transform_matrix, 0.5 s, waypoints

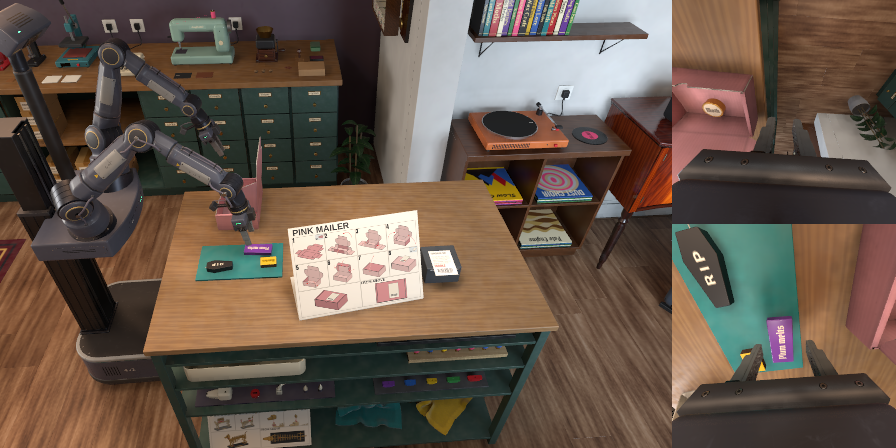R 627 -239 81, 17 -1 -99, 9 100 0, 62. L 502 207 160, 37 -2 -93, 4 100 0, 24. Base. Camera 806 -1535 1249, 8 75 -66, 100 -10 1
right matrix: -0.982 0.089 0.166 0.627 0.088 0.996 -0.014 -0.239 -0.166 0.001 -0.986 0.081; gripper: 0.062
left matrix: -0.926 0.044 0.374 0.502 0.040 0.999 -0.018 0.207 -0.375 -0.002 -0.927 0.160; gripper: 0.024
base: 0.000 0.000 0.000

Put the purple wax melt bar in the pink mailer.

right matrix: -0.980 0.101 0.175 0.650 0.099 0.995 -0.018 -0.249 -0.175 0.000 -0.984 0.073
left matrix: -0.927 0.044 0.374 0.502 0.041 0.999 -0.018 0.207 -0.374 -0.001 -0.927 0.160
